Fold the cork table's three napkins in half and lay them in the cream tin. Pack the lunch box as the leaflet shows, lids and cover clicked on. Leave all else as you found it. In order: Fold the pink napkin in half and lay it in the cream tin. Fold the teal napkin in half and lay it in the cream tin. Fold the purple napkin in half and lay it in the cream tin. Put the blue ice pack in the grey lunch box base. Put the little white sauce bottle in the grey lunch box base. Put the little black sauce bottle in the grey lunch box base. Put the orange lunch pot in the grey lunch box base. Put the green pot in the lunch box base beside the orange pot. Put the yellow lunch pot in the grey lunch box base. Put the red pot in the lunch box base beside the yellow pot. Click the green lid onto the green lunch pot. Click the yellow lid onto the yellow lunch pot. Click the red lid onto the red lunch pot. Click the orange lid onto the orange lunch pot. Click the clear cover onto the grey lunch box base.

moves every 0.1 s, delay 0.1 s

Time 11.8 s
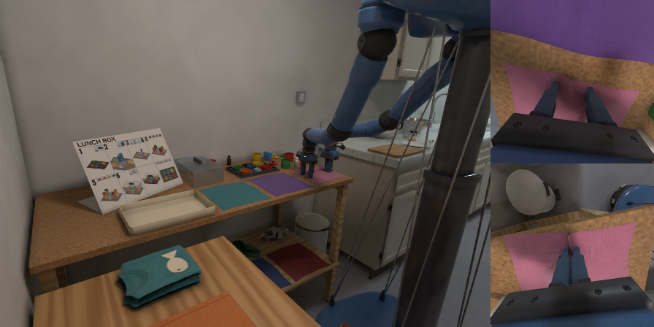C517 R624631641500600500555500416007e672546583 L588631618500600500445500584049e601552542

hold
hold
L501502500500500500492
hold
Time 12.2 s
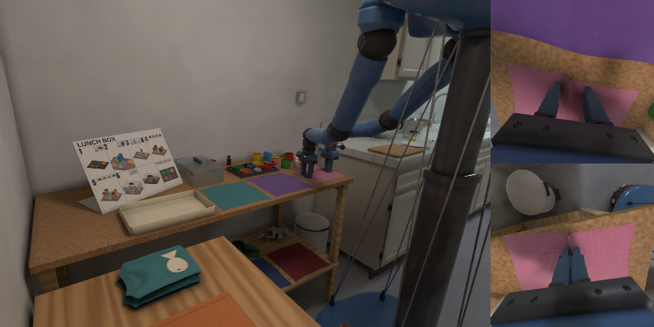C517 R624631641500600500555500416007e672546583 L588631618500600500445500584041e601552542

hold
hold
L500502500500500500492
hold
hold
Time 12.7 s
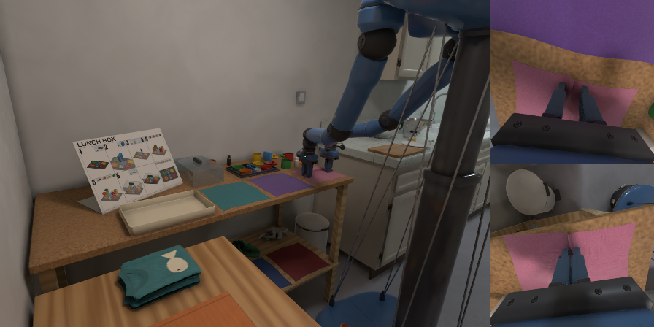C517 R624631641500600500555500416007e672546583 L588631618499600500445500584026e601552542

hold
L500502500500500499492
hold
L500502499500500500500
hold
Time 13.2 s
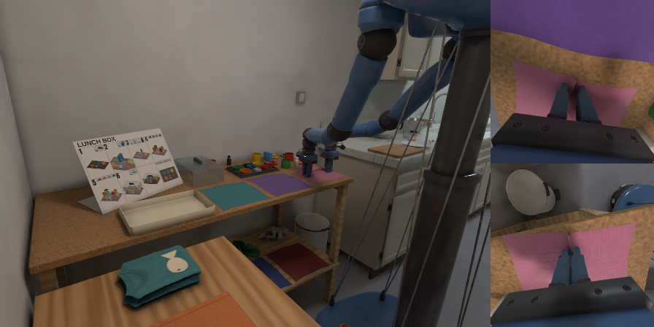C517 R624631641500600500555500416007e672546583 L588631618500600500445500584019e601552542

hold
L500502500500500500492
hold
L500502500500500500495
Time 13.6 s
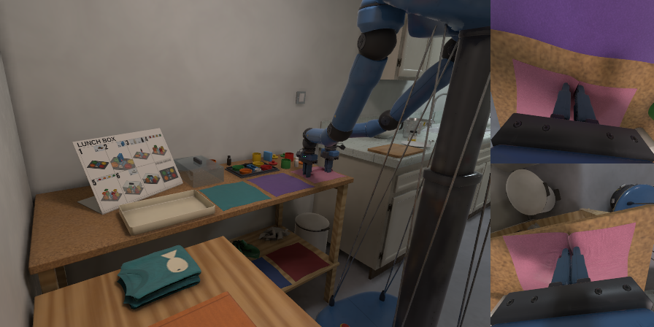C517 R624631641500600500555500416007e672546583 L588631618500600500445500584011e601552542

hold
hold
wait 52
R500495501 L499495500
R500488501 L499488500
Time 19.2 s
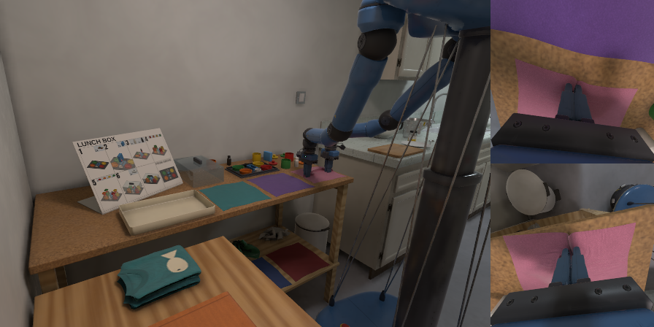C517 R624631641500600500555500416007e672546583 L588631618500600500445500584004e601552542

R500481501500499500500 L499481500500499500495
R501476501 L500476499
R501473500500499500500 L500474498500499500500
R501473499 L500474498
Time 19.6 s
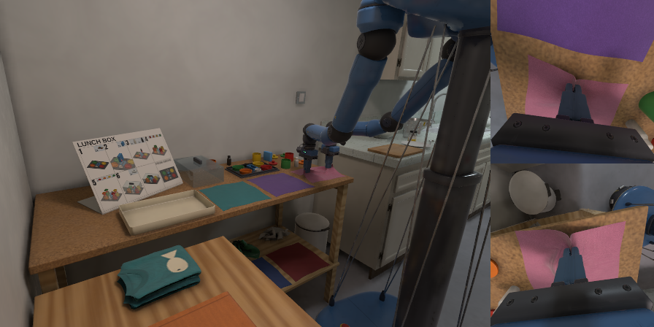C517 R624623642500600500555500417002e674548581 L588623618500600500445500583003e601553540

R500473500 L499474498
R500473500 L499474498
R500474500 L499474498
R500474500 L499474498
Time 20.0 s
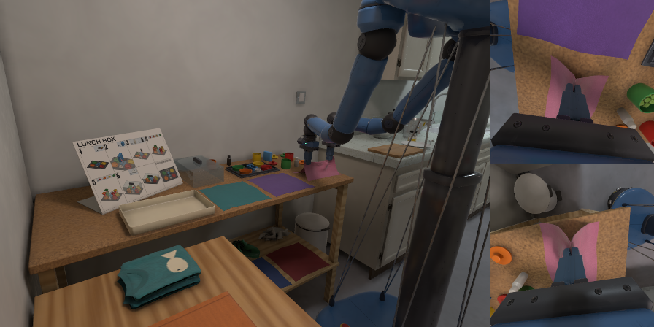C517 R624611641500600500556500417002e675549580 L588611617500600500444499583002e601554538

R500474499 L499474498
R501474499 L500474497
R501474499 L500473497
R500474499 L499474497
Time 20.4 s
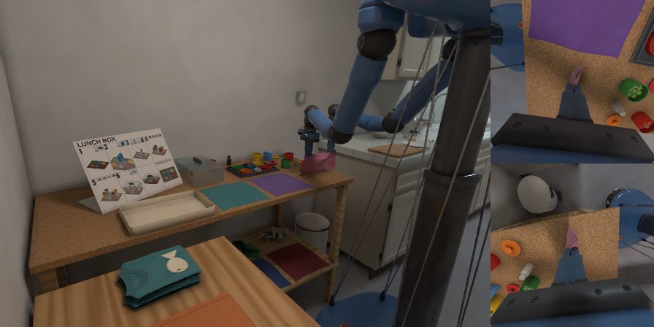C517 R625600641500600500556500417002e675549580 L587600616500600500444500583002e601554538

R500480499 L499480498
R500487499 L499487499
R500493499 L499493499
hold
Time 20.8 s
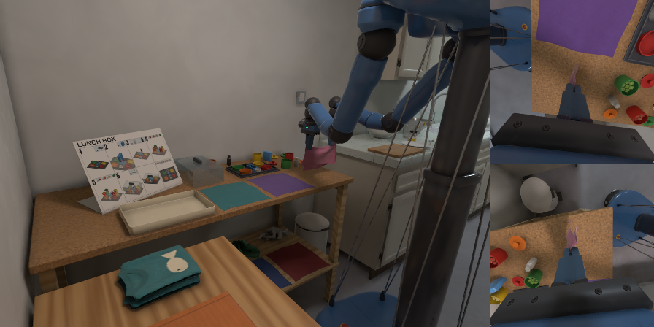C517 R625591641500600500556500417002e675548581 L587591615500600500444500583002e601553539

hold
hold
hold
hold
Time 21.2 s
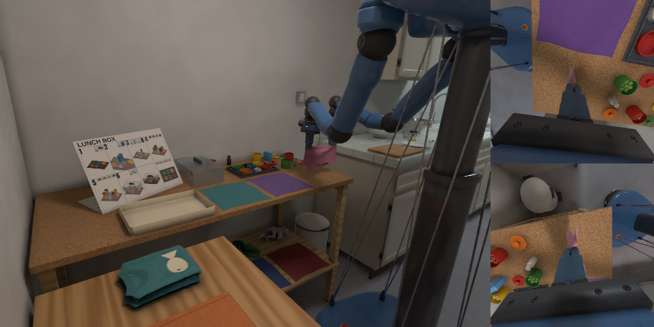C517 R625590641500600500556500417002e674548581 L587590615500600500444500583002e600553539

hold
hold
hold
hold
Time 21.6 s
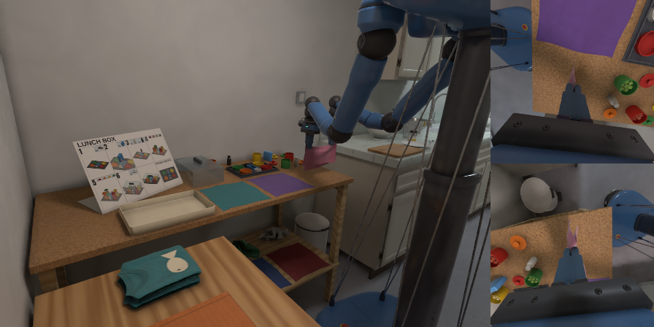C517 R625590641500600500556500417002e674548581 L587590615500600500444500583002e601553539

hold
hold
hold
hold
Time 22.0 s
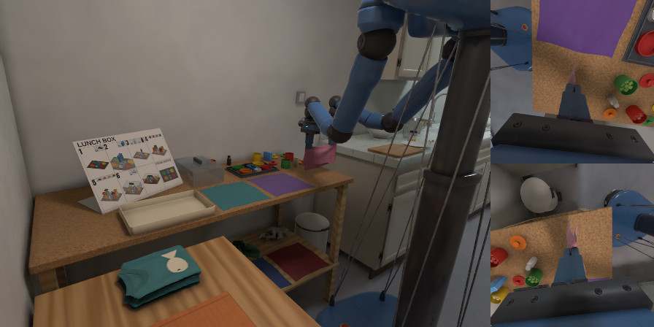C517 R625590641500600500556500417002e674548581 L587590615500600500444500583002e600553539

hold
hold
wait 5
B501504503
B503511510
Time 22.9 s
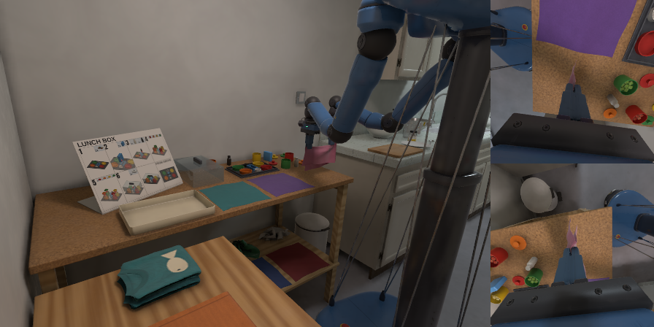C517 R625590641500600500556500417002e674548581 L587590615500600500444500583002e600553539

B506521519
B508531528
R494500499 L494501499 B509540535
B511547542
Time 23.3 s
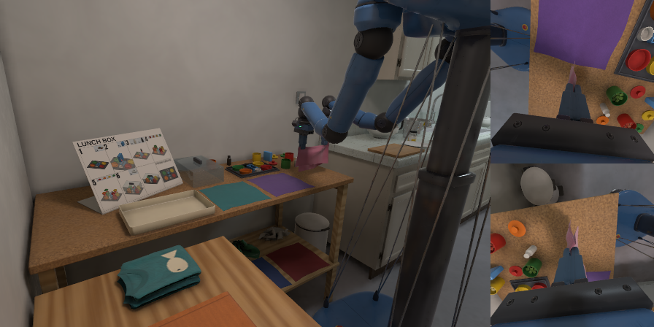C517 R610590637499600500560500420002e662548580 L574590610499600500440500580002e590553534

B513552547
B513557552
B513561555
B514564557
